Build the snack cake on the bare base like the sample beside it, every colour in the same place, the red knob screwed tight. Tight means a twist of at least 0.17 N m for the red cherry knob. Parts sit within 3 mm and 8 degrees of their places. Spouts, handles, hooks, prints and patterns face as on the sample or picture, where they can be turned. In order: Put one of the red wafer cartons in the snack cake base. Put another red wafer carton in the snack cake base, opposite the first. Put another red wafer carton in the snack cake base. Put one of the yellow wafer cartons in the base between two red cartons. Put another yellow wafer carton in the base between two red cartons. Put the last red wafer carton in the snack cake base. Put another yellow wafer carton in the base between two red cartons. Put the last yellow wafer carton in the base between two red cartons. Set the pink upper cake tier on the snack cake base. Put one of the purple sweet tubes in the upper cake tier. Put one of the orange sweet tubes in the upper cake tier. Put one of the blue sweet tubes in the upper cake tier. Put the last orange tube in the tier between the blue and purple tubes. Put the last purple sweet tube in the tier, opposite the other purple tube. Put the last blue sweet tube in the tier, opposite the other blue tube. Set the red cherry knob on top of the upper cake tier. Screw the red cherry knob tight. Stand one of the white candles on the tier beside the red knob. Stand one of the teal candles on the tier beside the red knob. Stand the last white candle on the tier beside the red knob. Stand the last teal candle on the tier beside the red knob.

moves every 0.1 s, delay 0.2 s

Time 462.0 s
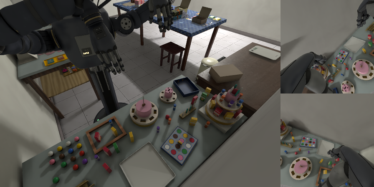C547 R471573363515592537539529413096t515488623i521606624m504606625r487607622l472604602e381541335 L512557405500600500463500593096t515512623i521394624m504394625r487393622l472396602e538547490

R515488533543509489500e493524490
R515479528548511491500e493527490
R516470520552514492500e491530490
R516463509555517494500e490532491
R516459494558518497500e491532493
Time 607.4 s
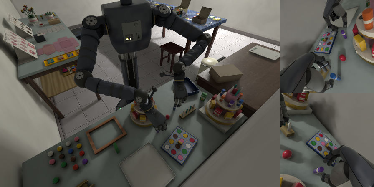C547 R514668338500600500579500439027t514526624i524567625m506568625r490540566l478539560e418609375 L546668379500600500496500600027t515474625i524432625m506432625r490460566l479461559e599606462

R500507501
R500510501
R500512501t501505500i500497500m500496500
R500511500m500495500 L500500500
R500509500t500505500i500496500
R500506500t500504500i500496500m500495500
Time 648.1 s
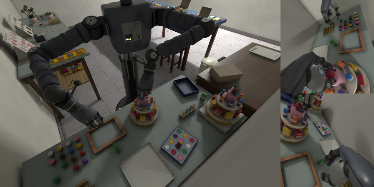C547 R435639328500600500596500471024t515527625i524567625m506566625r490540566l478539559e363584394 L494638371500600500546500589018t516470624i523436625m505438625r491460558l479460553e578570423

L500500501501530501500
L500500501500530501500e502521501
L500500501500530500500t502471488r500498499l500499499e499539499
L500500501500530500500e494542497
L500501501500528500500e490532495
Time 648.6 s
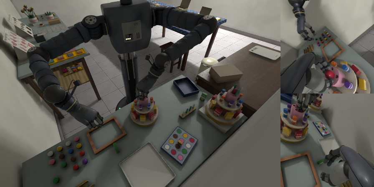C547 R435639328500600500596500471024t515527625i524567625m506566625r490540566l478539559e363584394 L494638370499600500591501541018t515470624i523437625m505438625r490459557l478459551e580576424

L500500501500522500500
L500500501500512500500
hold
hold
L500500501500511499500
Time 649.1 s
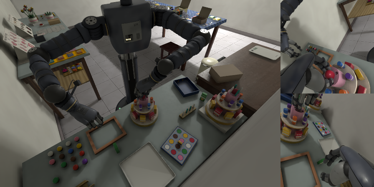C547 R435639328500600500596500471024t515527625i524567625m506566625r490540566l478539559e363584394 L494638370499600500600501504018t514470624i523437625m505438625r490457556l478458551e576585422

L500501501500524499500
L500501501500535499500
L500501501500542500500
L500500501500538500500e468498483
L500500501500528500500
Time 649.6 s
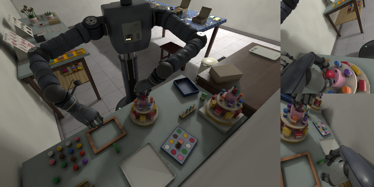C547 R435639328500600500596500471024t515527625i524567625m506566625r490540566l478539559e363584394 L494638370500600500593500464018t514470624i523437625m505438625r490457556l478458551e565587416

L500500501500515499500
L500500501500505499500
hold
hold
L501500501499510500500
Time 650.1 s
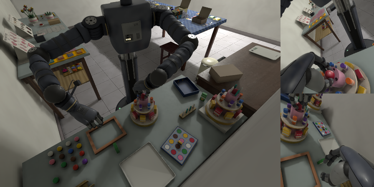C547 R435639328500600500596500471024t515527625i524567625m506566625r490540566l478539559e363584394 L494638371499600501575501433018t514471624i523437625m505438625r490457556l478458551e558586412

L501500501499521500500
L500500500499531499500e470494489
L500500500500538499500
L500500501500534499500
L500500501500526499500
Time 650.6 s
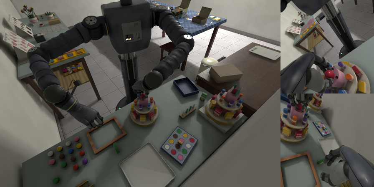C547 R435639328500600500596500471024t515527625i524567625m506566625r490540566l478539559e363584394 L494638371499600500545500411018t514471624i523437625m505438625r490457556l478458551e545585409

L501500501500514500500e489494497
L501500501499505500500
hold
hold
L501500500500498500500t502477492i499512496m500510496
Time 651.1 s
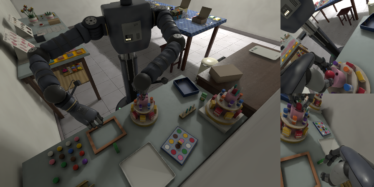C547 R435639328500600500596500471024t515527625i524567625m506566625r490540566l478539559e363585394 L494638371500600500514500401018t514471624i523438625m505439625r490457556l478458551e539583407

L501500500500496500500t501492498i500504499m500503499
L501500501499496500500t500501500i500499500m500499500
L501500500499494500500t500502500i499498500m500498500
L501500500500485500500t500503500i499496500m500497500
L500501500500474500500t501503500i500496500m500496500
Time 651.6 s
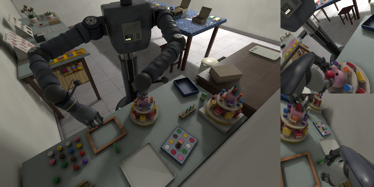C547 R435639328500600500596500471024t515527625i524567625m506566625r490540566l478539559e363584394 L494638371499600500519500402021t514473624i523436626m505437625r490457556l478458551e541583408

L501501500500461500500t501505500i500494500m500493500r500500503l500502504e536505510
L501500500500452500500t501503500i501496500m501495500r500501504l500501503
L501499501500448500500r500502507l501502506
L500499501500446501500m501499500r500501504e550504525
L500499500499446501500r499500504l500500503
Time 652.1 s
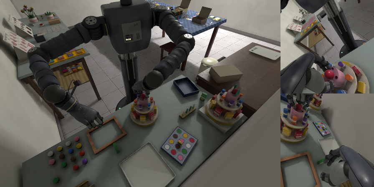C547 R435639328500600500596500471024t515527625i524567625m506566625r490540566l478539559e363584394 L494639370501600500576500435033t515478624i523430625m506430625r490458559l478459554e561587414

L500499500499448500500t500499500r500500502l500500502e538490523
L499499500500455501500r500500502l500500502e529480518
L499499500499461501500r500500502
L500500500500464500500r500500502
L500500501500466500500r500501501e505472503
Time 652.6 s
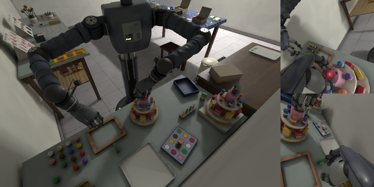C547 R435639328500600500596500471024t515527625i524567625m506566625r490540566l478539559e363584394 L494639370500600500597500523033t515477624i524430626m506429625r490459564l478460559e579579424

L500499501500467500500
L499499501500468501500
L499500500500465501500
L500500500500461500500e490508491
L500500499500458500500
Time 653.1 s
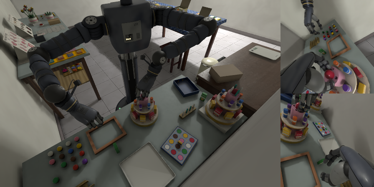C547 R435639328500600500596500471024t515527625i524567625m506566625r490540566l478539559e363584394 L494638371500600500564500577033t515477624i524430626m506429625r490460566l478460559e580572424

L499499499500453500500e476507482
L499500499500448500500
L499499499500446499500e459510476
L500499499500448499500t500495500i500505500m500505500
L500500500500458499500e463509484
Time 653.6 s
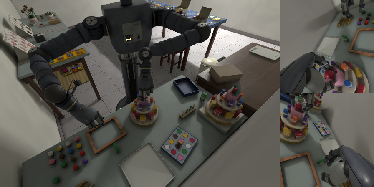C547 R435639328500600500596500471024t515527625i524567625m506566625r490540566l478539559e363584394 L494638371499600500481500598033t515477624i524430626m506429625r490460566l478460559e565577415

L501501501501469499500i500506500m500505500
L501500501501483499500t500496500i500506500m500505500
Lt500501500i500506500m500505500
Lt501500500i500502500m500501500
L500500501500503500500t501487497i499506498m499505498r500500499l501500499
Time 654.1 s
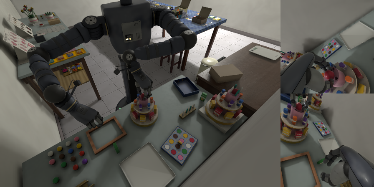C547 R435639328500600500596500471024t515527625i524567625m506566625r490540566l478539559e363584394 L494638370500600500430500571022t515473625i524436626m507435626r490460566l478460559e553580410

L499500501500512500500t502475492i498511496m499510495r500500497l501500498
L500501501500523500500t503469488i497516494m499514493l501500497
L501500500500535500500r500500497e530490512
L501500500500541501500t503471489i497517494m500515494r500500497l500500498
L501500500500536501500t502471488m500514494r500500497l500500498e529491515
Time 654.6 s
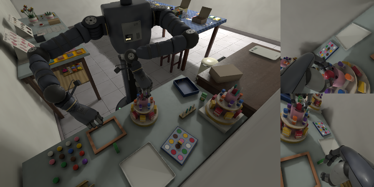C547 R435639328500600500596500471024t515527625i524567625m506566625r490540566l478539559e363584394 L494639371500600500450500587017t515470624i524437626m505437625r490460563l479460557e561578413

L500500500500527500500t501471488r500500497l500500498
L500500500500515500500r500500497l500499498
hold
Lt499471488r500499498l500499498
hold
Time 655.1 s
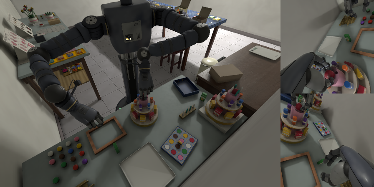C547 R435639328500600500596500471024t515527625i524567625m506566625r490540566l478539559e363584394 L494638371500600500498500600017t517470624i523437626m505438625r490460559l479460553e571575418

L500500500500502500500
L500500500500512500500t498471488r499499499l500499499
L500500500501524500500
L500500500501536500500e519491513
L500501500500542500500r500498499
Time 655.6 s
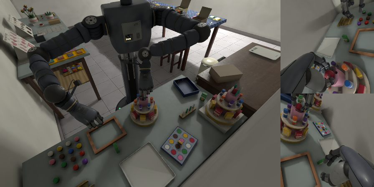C547 R435639328500600500596500471024t515527625i524567625m506566625r490540566l478539559e363584394 L494638371500600500511500599017t516470624i523438626m505438625r490459557l478459552e574575420

L501500500500537500500
L501500500500527500500
L500500500500514500500e502492502
hold
L500500500500501500500
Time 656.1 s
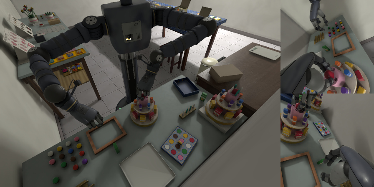C547 R435639328500600500596500471024t515527625i524567625m506566625r490540566l478539559e363585394 L494638371500600500567500575017t516470624i523438626m505438625r490457556l478458551e580570424

hold
hold
L500500500501511500500t498471488
L500500500501522500500
L500500500500528500500
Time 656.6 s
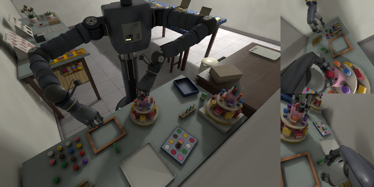C547 R435639328500600500596500471024t515527625i524567625m506566625r490540566l478539559e363585394 L494638371500600500573500569017t517470624i523437626m505438625r490457556l478458551e580569424

L499500501499530500500t494471488e499524499
L499500502500531500500t491471488i498518493m501511495e497538499
L499500502500530500500e493536497
L499500503500527500500t485472488
L500500502500517500500
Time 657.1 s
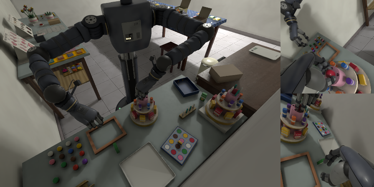C547 R435640328500600500596500471024t515527625i524567625m506566625r490540566l478539559e363584394 L494638370500600500597500523016t523469624i524437626m505440625r490457556l478458551e579582423

hold
Lt496472488i497515494m500514494
hold
hold
hold
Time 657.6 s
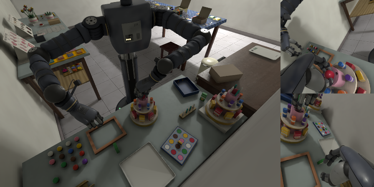C547 R435639328500600500596500471024t515527625i524567625m506566625r490540566l478539559e363585394 L494638371499600500600501508017t514470624i524438625m505438625r490457556l478458551e577584423

hold
L501501499
hold
hold
hold
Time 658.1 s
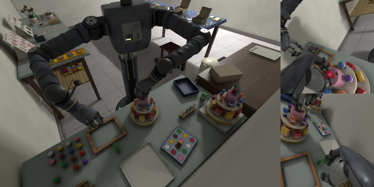C547 R435639328500600500596500471024t515527625i524567625m506566625r490540566l478539559e363585394 L494639371499600499600501508017t513470624i524438625m505437625r490457556l478458551e577584423

hold
hold
hold
hold
hold
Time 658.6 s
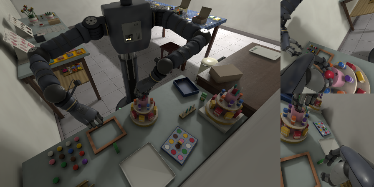C547 R435639328500600500596500471024t515527625i524567625m506566625r490540566l478539559e363585394 L494639371499600499600501508017t513470624i524439625m505437625r490457556l478458551e577584423

Lt499472489
hold
hold
L500500500501512500500
L500500500501524499500
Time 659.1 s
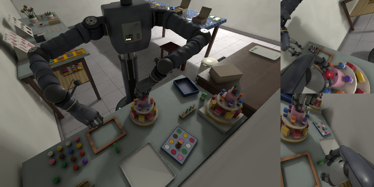C547 R435639328500600500596500471024t515527625i524567625m506566625r490540566l478539559e363585394 L494639370499600499600501508017t512470624i524439625m505437625r490457556l478458551e577584423

L500501500500535499500
L500500501500543500500e467503481
L500500502500539500500t495471488i497517494
L499500501500529500500
L499500501500516500500
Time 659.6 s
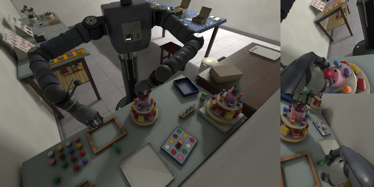C547 R435639328500600500596500471024t515527625i524567625m506566625r490540566l478539559e363584394 L494639370499600500586500448017t515470624i524438625m505438625r490457556l478458551e563587415

L500500501500506499500
hold
Lt493471488
hold
hold
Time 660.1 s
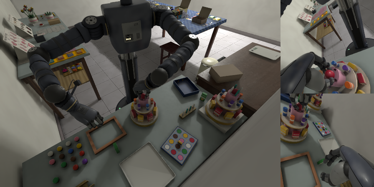C547 R435639328500600500596500471024t515527625i524567625m506566625r490540566l478539559e363584394 L494639370500600500578500437017t517470624i523438625m505439625r490457556l478458551e559587413

hold
Lt496472489i498516494m501512494
L500500500500499500500t496486496i499508498m501506498
L500500500500498500500t500501500i499500500m499500500
L500500501500498500500t500502500i499498500m499499500
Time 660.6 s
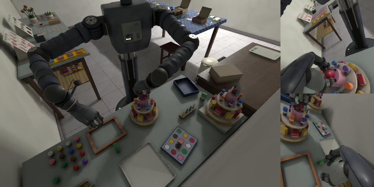C547 R435639328500600500596500471024t515527625i524567625m506566625r490540566l478539559e363584394 L494639370500600500578500438017t517470624i524438625m506438625r490457556l478458551e559587413

L500501501500496500500t499493499i499504499m501502499r500503510l501503508
L500500500500490500500t500480495i499510497m501508497r500503508l501502506e510497504
L501500500500485500500t501469489i498515495m501513494r500501503l501501503
L501499501500489500500t503467486i498516494m500515493r500500497l500500498
Lm500516493l501500498
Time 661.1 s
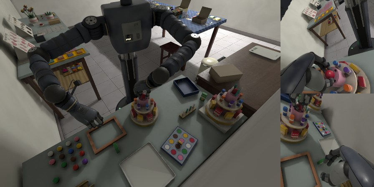C547 R435639328500600500596500471024t515527625i524567625m506566625r490540566l478539559e363585394 L494639371500600500587500451018t515470625i524437625m506437625r490460563l479460557e564586415

L500500500500499500500r500500497l500499498
Lr500499497l501499498
L500501501m499517492l500499498
L500502501500502500500
L500502500500512500500t506468487r500499498l500499498
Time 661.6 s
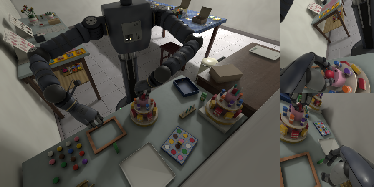C547 R435639328500600500596500471024t515527625i524567625m506566625r490540566l478539559e363584394 L494639371499600500589500454017t515469624i525438625m507437625r490459558l479459553e565587416

L500502500500523499500
L500502501500528499500
L501502501500527499500t502476491i497512496m499513495
L501501500501516500500t500491498i499504499m500504499
L501500500501503500500t499501500i500499500m500499500r500500501l500500501e496495498
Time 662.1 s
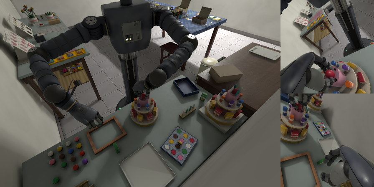C547 R435639328500600500596500471024t515527625i524567625m506566625r490540566l478539559e363584394 L494639371499600499565500424017t517470624i525438625m507438625r490458556l479458551e555586411

L501500501500498499500t499502500i500498500m500497500e502495500
L501501500500495499500t499503500i500497500m500496500
L501500500500487500500t500503500i500496500m500496500
L500499500500479500500t498498500i498506500m500501500r500502509l501503507
L500499501500476500500t499498500i498506500m500501500
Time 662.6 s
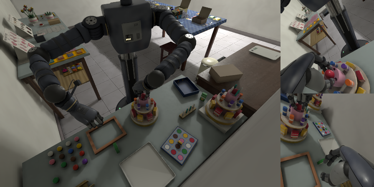C547 R435639328500600500596500471024t515527625i524567625m506566625r490540566l478539559e363584394 L494639371500600500570500429025t516473625i525434626m507433626r490458557l478458552e556586412

L501499501499477501500i499507500m500501500
L501499500499486501500t501489497i499504498m499504498r499499501l500500501
Lt502479493i498509496m499509496r500500497l500499498
Lt503477492i498511496m499510496r500500497
L499500499i498512496m500510496r500500497l501500497
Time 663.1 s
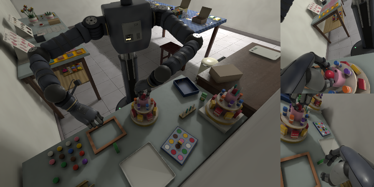C547 R435639328500600500596500471024t515527625i524567625m506566625r490540566l478539559e363584394 L495639371500600500589500454019t515470624i524437626m506435625r490460565l479461558e565587416

L499501499500500500500t502476492i498514496m500511496r500500497l501499498
L499502500500502500500t502474490i497515495m500513495r500500497l501499498
L499502500500512500500t503471488i497516494m499514494r500500497l500500498e488497493
L499502500500523500500r500500497l500500498
L500502500500528500500m499513495l500500498
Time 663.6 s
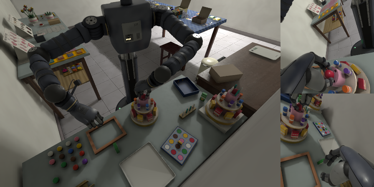C547 R435639328500600500596500471024t515527625i524567625m506566625r490540566l478539559e363584394 L494639371499600500585500448018t516469624i524437626m506436624r490460560l479460555e563587415

L500501500500527499500t500478492i497512496m500509497
L499500500500516499500t499493498i499504499m501503499r500500501l500500501
L500500500500504500500t499501500i500499500m501499500
L500500500500498500500t499502500i500498500m500497500
L501500500501495500500t499503500i500497500m500496500
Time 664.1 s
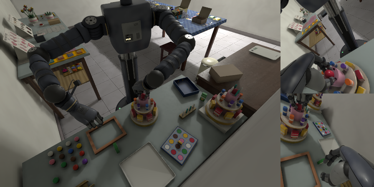C547 R435639328500600500596500471024t515527625i524567625m506566625r490540566l478539559e363584394 L494639371500600500563500422020t518471624i525436626m506436625r491460559l479460554e554586411

L500500500500488500500t499504500i500496500m500496500
L500499500500480500500t497500500i499501500m501503501r499500506l500501506e520499508
L500499501500476500500t497500501i499502500m501504501
L501499501500477500500t498500500i499502499
L501499501500486501500t500495499i500503499m500502499l500500501
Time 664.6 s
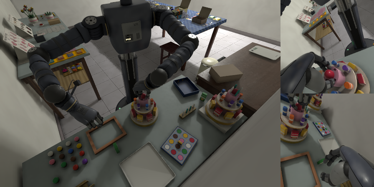C547 R435639328500600500596500471024t515527625i524567625m506566625r490540566l478539559e363584394 L494639371500600500582500443024t516473624i524434626m507434626r490461564l478461558e561586414

L500500500500495501500t501483495i499509497m499508496r500499498l501500498
Lt503473490i498513496m499513493r500500497
L500500500500502500500t502479493i498510497m499511495l501499497
L500500500500511500500r500500497
L500500500500520500500t501482494m500509496r500500497l501500498
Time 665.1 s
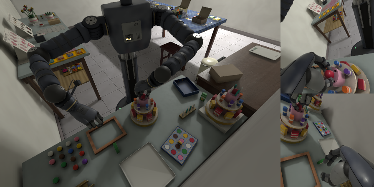C547 R435639328500600500596500471024t515527625i524567625m506566625r490540566l478539559e363584394 L494639371500600500588501453018t516469623i524437625m506436625r490460563l479461557e565587416

L500500500500525500500t500481494i499511497l500500498e477495489
L500500500500524500500t499478492i499512496m500510496r500500497l500500498
L500499501500514500500t498475490i498514495m500511495l500500498
L501499501500505499500t496474490i498515495m500511496r500499497l500499498
Lt495474489l500499498
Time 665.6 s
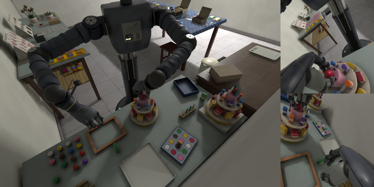C547 R435639328500600500596500471024t515527625i524567625m506566625r490540566l478539559e363584394 L494639371499600500566501425017t520469624i523437625m506437624r490460559l478460554e554586411

Lr500499498l500499498
hold
Rt501496501i500506502m499497498 Lt494475490r500499499l500499499
Rt500484502i498519503m499484486
Rt500471501i497531501m499477467
Rt500467498i494530497m500483461 Lt494475489r500498499
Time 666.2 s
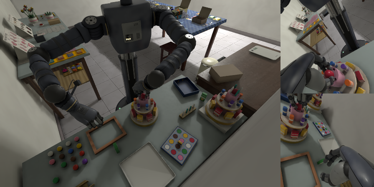C547 R435639328500600500596500471030t515522626i523574627m506561621r490540566l478539559e363584394 L494639371500600501565500424016t519468624i524437625m506437625r490459557l478458551e554586411

Rt500475496i494520495m501494469
Ri495509497m501499484
Rm501498493 Lt493475489
Rm500500495 L499500500
Rm500501496 L499500500499500500500t496481493i498510496m500509496
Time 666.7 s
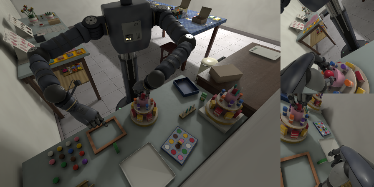C547 R435639328500600500596500471071t515488623i516604624m506543578r490540566l478539559e363584394 L495639371500600501565500424016t519468623i524438625m506436625r490457556l478458551e554586411

L499500500499499500500t498493498i499503499m500503499
L499500500500497500500t500501500i500499500m500499500
L499500500500494500500t500502500i500498500m500498500
R501500500t500504501i499496501 L500500500500492500500t500503500i500497500m500497500
R506500502t500512502i499489502 L500500500500493500500t499503500i500496500m500496500
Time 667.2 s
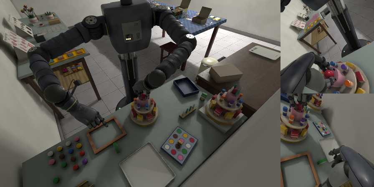C547 R435639328500600500596500471072t515488623i516605624m506544574r490540566l478539559e363584394 L494639371500600500569500428021t519471624i524436625m505435625r490457556l478458551e556586412

R513500504t501513501i500488501 L500499500500495500500t498508500i500492500m500493500r500502504l501502502
R524500508t500513500i500492499 L500493500t497507500i500494500m501495500l500501503
R535499512t500510500 L502486500500499500500r500502507l501502505
R543499514t500512500i500492499 L507480501500498500500m501499500r500500504
R547500516t500514500i500487500 L515477503500496500500t499501501r500500502e517486506
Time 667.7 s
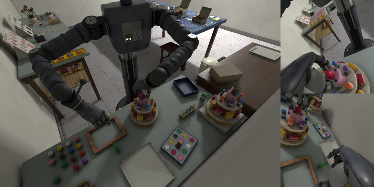C547 R443639330500600500596500471049t515503624i515590626m506544574r490540566l478539559e364585392 L494637371500600500575500434035t517478624i524428625m506428625r490459559l478460554e558586413

R549500517t500511500i500487500 L529479507500493500500t499500501r500500502l500500502e530488514
R550499516t500510500i500488500 L543484510500490500500e540491522
R550499516t500508500i500488500 L551490511500488500500r500500502l500500502e543495528
R549500517t500508500i500488500 L552494511501486501500r500500502e541498531
R548500516t500509500i500495500 L552496511501485501500l500500501e538499533
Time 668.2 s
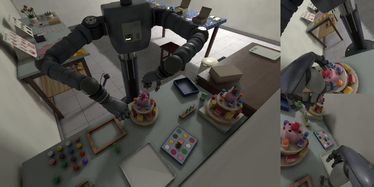C547 R473639339500600500596500471022t515521625i515572625m506544574r490540566l478539559e379589381 L513626374500600499584499446037t515479625i524428625m507428625r490459564l478461558e576580421

R548500516t500504500i500495500 L551497511500485500500l501500501e535498535
R548499516t500504500 L549498510500485499500
R549500516t500503499i500495499e541501487 L545499510500485500500
R549501516t500502500i500499500 L539500509500487500500
R548502516 L533500507501489500500
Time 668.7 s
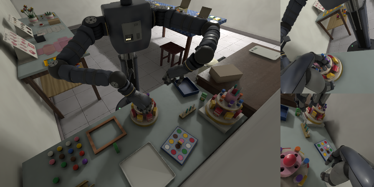C547 R500639347500600500596501471010t515529624i515564625m506544574r490540566l478539559e400591372 L540624379499600499596500473036t515479625i524428625m507428625r490459566l479461559e595579440

R547504516 L532501506501490500500
R547505515 L536501507500489499500
R548507516 L543501509500486499500e514496529
R548509517 L549503511500484500500e513497530
R547512516 L552505512500484500500e511500529
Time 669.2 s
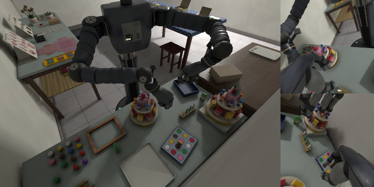C547 R527642355500600501596501471009t515530625i515564625m506544574r490540566l478539559e425595369 L561625382500600500600500496036t515479625i524428625m507428625r490459566l479461559e603579454

R545516515 L551507512500485500500e509501526
R542524514 L550510510500486500500e507500523
R537529512e538512516 L548513509500487500500
R527533509e528512516 L541519509500488500500
R516533505e518514514 L532524508500491499500
